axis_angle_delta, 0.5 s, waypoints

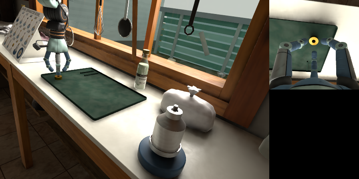R 255 374 49, 0 -1 -100, -10 100 -1, 44, tips 0 -30 147, 26 15 147, -26 16 146. Base. Camera 326 -441 351, 34 84 -41, 94 -30 16

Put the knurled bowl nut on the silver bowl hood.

position: 0.1 -0.1 -2.8; rotation: 0.14 -0.04 0.99 0.5; gripper: 4.4; thumb: 0.0 -0.1 0.0; index: 0.0 0.0 0.0; middle: 0.0 0.0 0.0
